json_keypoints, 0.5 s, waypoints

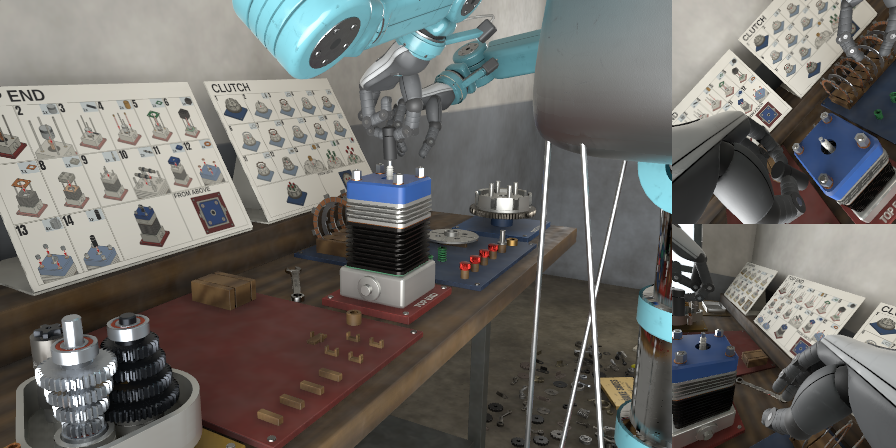R 515 -29 211, -32 39 -86, 51 84 19, 21, tips 15 29 125, 21 65 125, 4 65 125. L 364 150 246, 0 -1 -100, -97 -24 0, 6, tips 18 -32 107, 19 -61 108, 6 -45 63. Base. Camera -312 704 340, 80 -55 -23, -57 -82 -1
{"right": {"points": [554.0, -76.1, 314.0, 504.7, -46.4, 206.8, 525.7, -12.1, 214.4], "thumb": [15.0, 28.7, 124.6], "index": [20.8, 64.7, 125.0], "middle": [4.2, 64.6, 125.0]}, "left": {"points": [364.1, 151.2, 365.6, 351.8, 146.9, 245.6, 377.1, 153.0, 245.6], "thumb": [17.7, -31.7, 106.6], "index": [19.1, -60.6, 108.4], "middle": [6.2, -44.8, 62.5]}, "base": [0.0, 0.0, 0.000]}

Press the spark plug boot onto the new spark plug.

{"right": {"points": [554.1, -76.5, 314.0, 504.7, -46.6, 206.8, 525.7, -12.5, 214.4], "thumb": [15.5, 29.3, 124.3], "index": [20.8, 64.7, 124.9], "middle": [4.2, 64.8, 125.1]}, "left": {"points": [412.4, 112.3, 361.6, 403.6, 107.7, 241.6, 422.2, 115.0, 241.6], "thumb": [18.0, -41.5, 101.6], "index": [20.5, -49.5, 102.3], "middle": [6.2, -44.8, 62.4]}, "base": [0.0, -0.1, 0.000]}
